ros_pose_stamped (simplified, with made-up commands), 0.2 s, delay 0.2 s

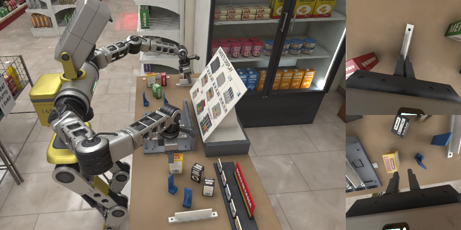R 411 -273 127, 0 1 -100, 2 -100 -1, 24. L 593 465 34, 25 0 -97, -2 -100 0, 3. Base. Camera 368 -940 844, 6 79 -61, 100 -9 -1
right_pose: {position: {x: 0.4113, y: -0.2726, z: 0.1266}, orientation: {x: -1.000, y: -0.009, z: 0.000, w: 0.003}}
right_gripper: {position: 0.0241}
left_pose: {position: {x: 0.5932, y: 0.4647, z: 0.0337}, orientation: {x: 0.992, y: -0.008, z: 0.128, w: 0.000}}
left_gripper: {position: 0.0031}
base: {forward: 0.0000, left: 0.0000, turn_left: 0.000}

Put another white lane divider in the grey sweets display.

right_pose: {position: {x: 0.4427, y: -0.3816, z: 0.1364}, orientation: {x: -1.000, y: -0.013, z: -0.002, w: 0.000}}
left_pose: {position: {x: 0.5857, y: 0.4553, z: 0.0991}, orientation: {x: 0.992, y: -0.007, z: 0.128, w: 0.001}}
left_gripper: {position: 0.0002}
base: {forward: -0.0001, left: 0.0000, turn_left: 0.000}
